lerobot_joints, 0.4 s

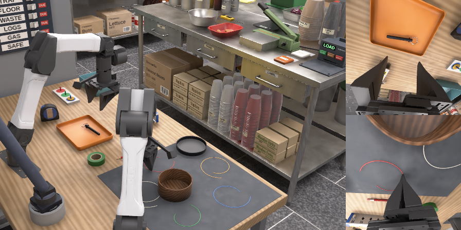R joints 42 31 89 57 86 -58, 362 -58 874, -2 9 -100, -98 -18 0, 0. L joints 1 25 77 79 92 0, 397 297 969, -1 3 -100, 3 100 3, 75. Camera -391 -854 1715, 63 59 -50, 70 -72 3
{"right_j1.pos": 42.3, "right_j2.pos": 30.8, "right_j3.pos": 89.1, "right_j4.pos": 57.3, "right_j5.pos": 85.6, "right_j6.pos": -57.9, "right_grip.pos": 0, "left_j1.pos": 1.5, "left_j2.pos": 25.0, "left_j3.pos": 76.7, "left_j4.pos": 79.0, "left_j5.pos": 91.9, "left_j6.pos": -0.3, "left_grip.pos": 100}

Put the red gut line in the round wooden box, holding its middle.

{"right_j1.pos": 42.3, "right_j2.pos": 30.5, "right_j3.pos": 86.0, "right_j4.pos": 61.3, "right_j5.pos": 85.6, "right_j6.pos": -57.9, "right_grip.pos": 0, "left_j1.pos": 1.5, "left_j2.pos": 25.0, "left_j3.pos": 76.7, "left_j4.pos": 79.0, "left_j5.pos": 91.9, "left_j6.pos": -0.3, "left_grip.pos": 100}
